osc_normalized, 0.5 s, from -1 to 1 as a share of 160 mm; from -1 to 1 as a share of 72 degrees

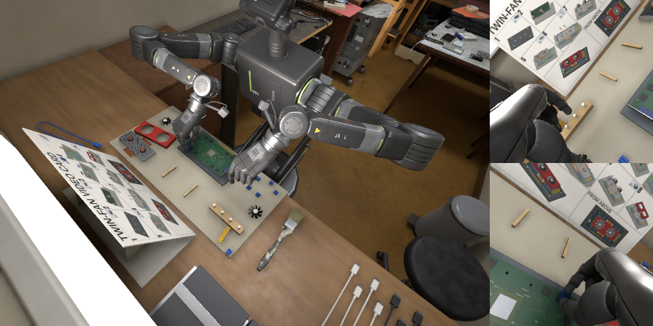R 459 -61 849, 0 0 -100, 100 -8 0, 1, tips 16 36 125, 17 58 125, 7 45 63, -10 43 56, -22 42 50. L 465 203 939, 0 0 -100, -94 35 0, 48, tips 15 -3 126, 15 -88 125, 7 -44 74, -10 -40 66, -21 -39 60. Base. Camera 786 416 1531, -48 -33 -81, -66 75 9

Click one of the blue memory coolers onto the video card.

[-0.002, 0.003, -0.025, 0.000, 0.000, 0.000, 1.00, -0.014, -0.107, 0.033, -0.014, 0.101, 0.036, 0.000, 0.000, 0.000, 0.000, 0.000, 0.000, 0.000, 0.000, 0.000, -0.132, -0.003, -0.029, 0.002, 0.002, -0.528, 0.48, 0.001, -0.086, 0.000, 0.000, 0.122, 0.003, 0.000, 0.000, 0.000, 0.000, 0.000, 0.000, 0.000, 0.000, 0.000, 0.000, 0.000, 0.000]
